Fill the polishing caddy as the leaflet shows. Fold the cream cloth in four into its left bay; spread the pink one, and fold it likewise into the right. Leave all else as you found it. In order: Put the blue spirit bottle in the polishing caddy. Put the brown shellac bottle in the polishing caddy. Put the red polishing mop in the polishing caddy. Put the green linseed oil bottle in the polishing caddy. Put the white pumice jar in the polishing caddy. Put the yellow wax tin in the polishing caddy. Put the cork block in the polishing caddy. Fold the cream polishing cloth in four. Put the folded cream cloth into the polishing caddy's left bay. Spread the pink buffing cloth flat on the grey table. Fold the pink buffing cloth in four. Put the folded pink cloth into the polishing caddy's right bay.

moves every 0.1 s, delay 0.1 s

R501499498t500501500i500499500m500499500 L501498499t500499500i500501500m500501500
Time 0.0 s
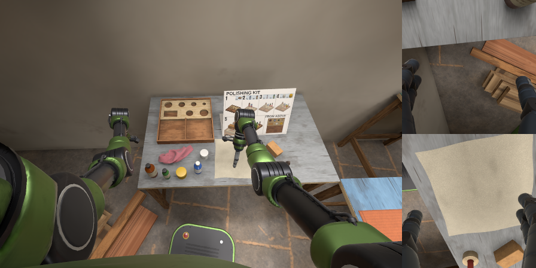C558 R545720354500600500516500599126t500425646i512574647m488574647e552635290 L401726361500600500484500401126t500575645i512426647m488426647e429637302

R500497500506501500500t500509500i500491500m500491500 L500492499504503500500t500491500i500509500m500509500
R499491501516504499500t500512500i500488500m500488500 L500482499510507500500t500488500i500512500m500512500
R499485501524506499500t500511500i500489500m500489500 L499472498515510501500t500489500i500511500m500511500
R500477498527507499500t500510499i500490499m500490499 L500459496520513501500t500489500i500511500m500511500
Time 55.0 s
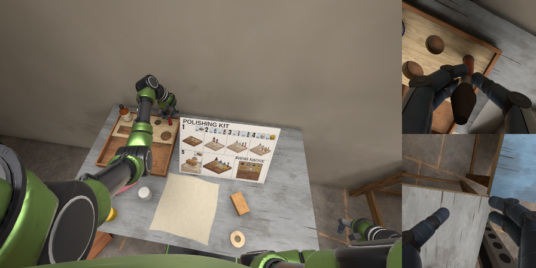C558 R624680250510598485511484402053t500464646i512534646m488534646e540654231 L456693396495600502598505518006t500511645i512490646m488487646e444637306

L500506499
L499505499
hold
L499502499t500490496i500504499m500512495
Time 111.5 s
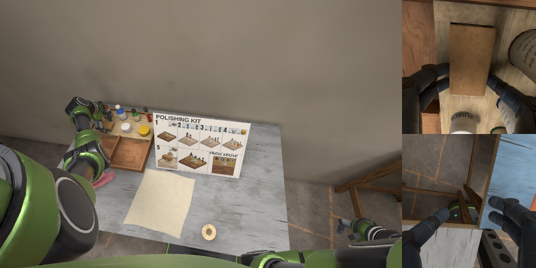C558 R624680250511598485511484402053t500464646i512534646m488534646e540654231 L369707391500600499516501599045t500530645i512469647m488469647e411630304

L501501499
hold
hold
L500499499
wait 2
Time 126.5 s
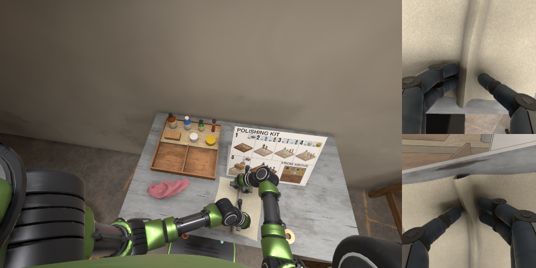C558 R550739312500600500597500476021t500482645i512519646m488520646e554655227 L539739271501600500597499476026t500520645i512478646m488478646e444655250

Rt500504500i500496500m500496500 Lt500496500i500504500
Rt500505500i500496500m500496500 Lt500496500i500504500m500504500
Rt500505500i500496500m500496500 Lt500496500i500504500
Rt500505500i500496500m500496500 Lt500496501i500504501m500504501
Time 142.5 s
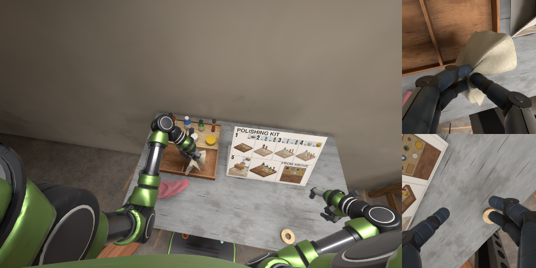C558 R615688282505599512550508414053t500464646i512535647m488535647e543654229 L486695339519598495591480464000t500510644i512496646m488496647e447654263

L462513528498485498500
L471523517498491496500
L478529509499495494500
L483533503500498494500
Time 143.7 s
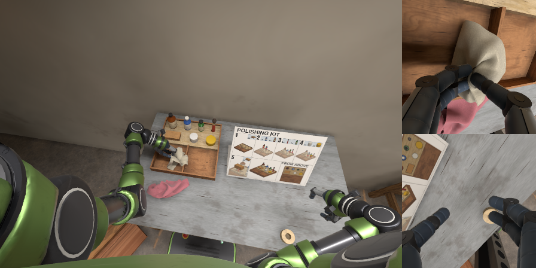C558 R615688282505599512550508414053t500464646i512535647m488535647e543654228 L457721353536593494592464485000t500510644i512496646m488496647e440651278

L473523503
L475520503
L478517503
L486511502
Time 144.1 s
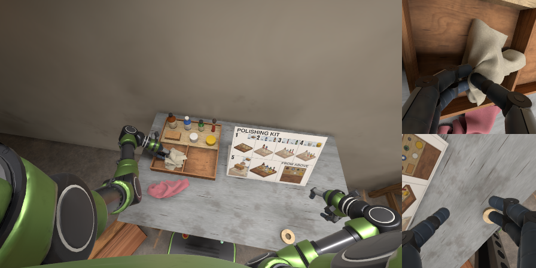C558 R615688282505599512550508414053t500464646i512535647m488535647e543654228 L447731354537593494591462485000t500510644i512496646m488496647e433646287

hold
hold
hold
hold
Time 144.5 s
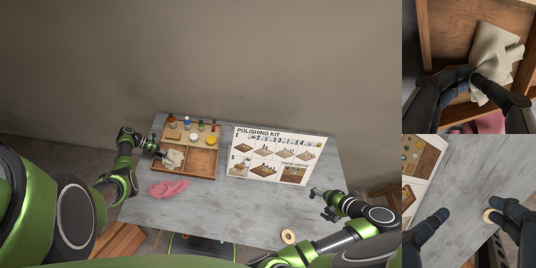C558 R615688282505599512550508414053t500464646i512535647m488535647e543654228 L445733355537593494591463485000t500510644i512496646m488496647e433645289

L500499499
Lt500469481i500525485m500526485
L500497499t500478488i500516490m500516490
L501495499499500500500t500496497i500498497m500498497
L501495499t500509501i500486500m500486500
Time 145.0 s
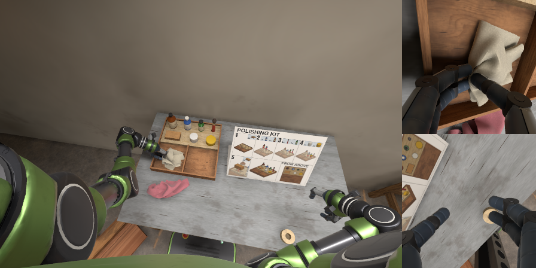C558 R615688282505599512550508414053t500464646i512535647m488535647e543654228 L444732355537593494592463485000t500510644i512495646m488496647e433645289

L501495499t500512502i500484501m500484501
L500495500t500514502i500485501m500485501
L500493500t500506501i500492501m500493500
L499485500i500494500m500495500
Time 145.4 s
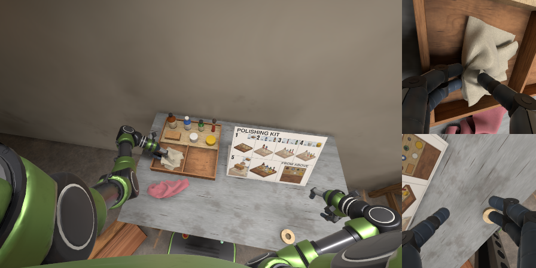C558 R615688282505599512550508414053t500464646i512535647m488535647e543654229 L445731355537593493592463485022t500522645i512482646m488482646e433646288

L499477498500500501500t500496500i500502501m500502501
L499474492501500508500t500495500
L501478485503500516500t500495500m500505500
L501488480504500523500t500497499i500503499m500503499
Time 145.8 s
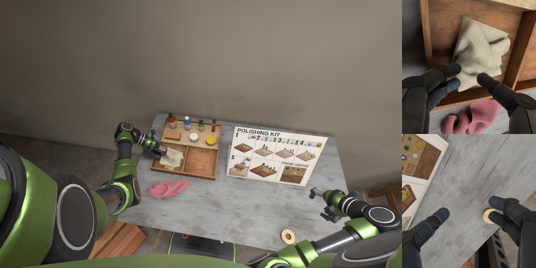C558 R615688282505599512550508414053t500464646i512535647m488535647e544654228 L445724353532595494594468485019t500518645i512482647m488482647e435648283

L501498478504500526500t500488496i500509497m500510497
L501509482504500521500t500496499i500504499m500504499
L500517488503500514500t500491497i500508498m500507498
L499523494501500507500t500505502i500497501m500496501
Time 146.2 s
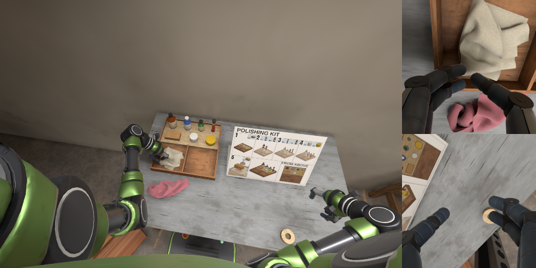C558 R615688282505599512550508414053t500464646i512535647m488535647e543654229 L444724348504600499599495484005t500511643i512488645m488489645e441653269

L499526498
L500525499
L500522499t500503501i500498501m500498501
L500514498
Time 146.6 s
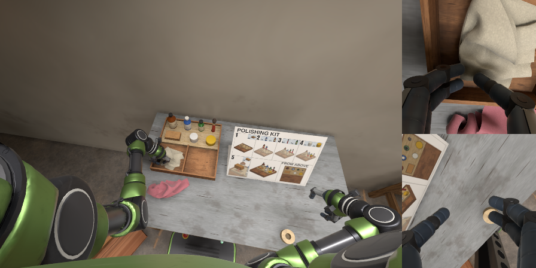C558 R615688282505599512550508414053t500464646i512535647m488535647e543654228 L444733346500600499599499484012t500515645i512486646m488485646e442653268

L500505498
L500490499
L500477499
L500465499
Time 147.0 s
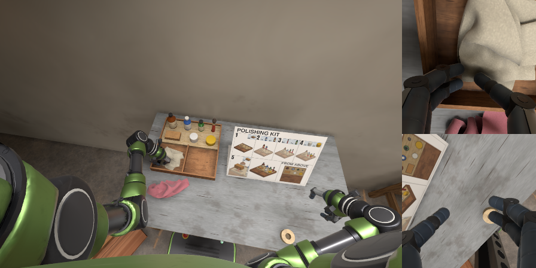C558 R615688282505599512550508414053t500464646i512535647m488535647e543654229 L444733346500600499599500484013t500515645i512485646m488485646e442653269

L500458499
L500460499
L500469499
L500482499500500500500
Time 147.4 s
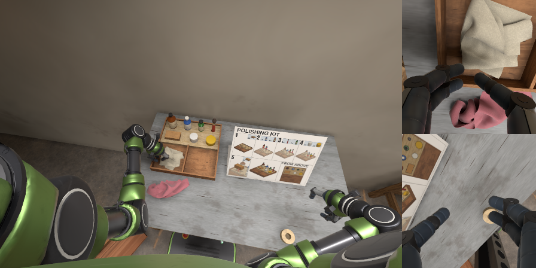C558 R615688282505599512550508414053t500464646i512535647m488535647e543654229 L444720346500600500599500484013t500516645i512485646m488485647e443654266

hold
hold
hold
hold
L510507497
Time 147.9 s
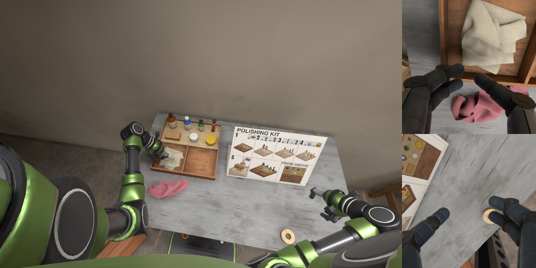C558 R615688282505599512550508414053t500464646i512535647m488535647e543654229 L444717346500600500599500484013t500516645i512485646m488485647e443654265

L520516495500501500500
L529524493
L532528495501501500500
L527529499
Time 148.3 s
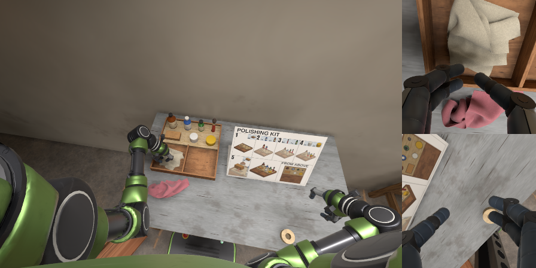C558 R615688282505599512550508414053t500464646i512535647m488535647e543654229 L452724345500600499599500483013t500516645i512485646m488485647e444654264

L519527504501500500500
L512522510
L508516515
L506509518
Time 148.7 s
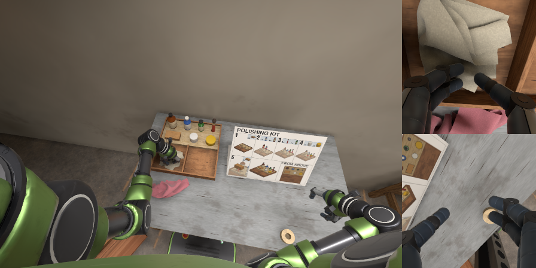C558 R615688282505599512550508414053t500464646i512535647m488535647e543654229 L458732347500600500599500483013t500516645i512485646m488485646e445653266

L505504520
L505501520
L505499520
L505499521
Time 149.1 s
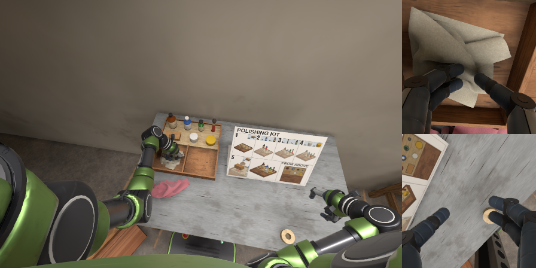C558 R615688282505599512550508414053t500464646i512535647m488535647e543654228 L460734354500600500599500483013t500516645i512485646m488485646e445652274

L505499521
L505499521
L505499521
L505498521
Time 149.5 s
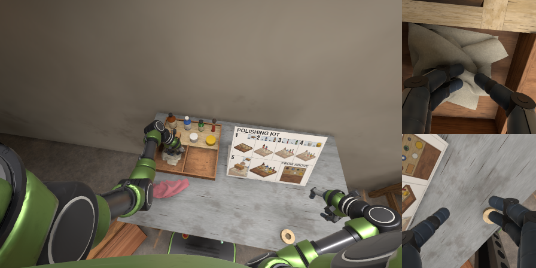C558 R615688282505599512550508414053t500464646i512535647m488535647e543654228 L462734362500600500599500483013t500516645i512485646m488485646e445649283

L505496519
L503486514
L501476508t500505500i500495500m500496500
L496469498500496500500t500510500i500491500m500491500
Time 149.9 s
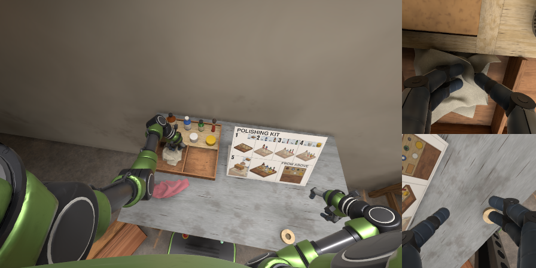C558 R615688282505599512550508414053t500464646i512535647m488535647e543654228 L463731368500600500599500483014t500516645i512485647m488485647e446646290

L490468487500492500500t500509500
L481470473500486500500
L474471463500481500500
L469473456500477500500
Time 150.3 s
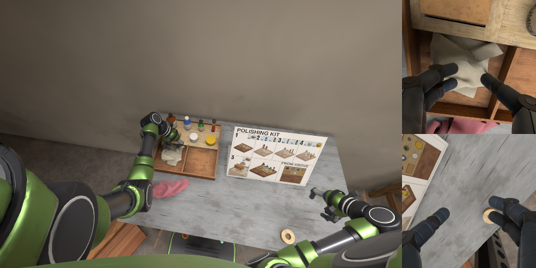C558 R615688282505599512550508414053t500464646i512535647m488535647e543654228 L459720363500600500600500494031t500525645i512477647m488477647e445649281

L469475455500476500500
L473479461500480500500
L480484470499484500500
L488490482
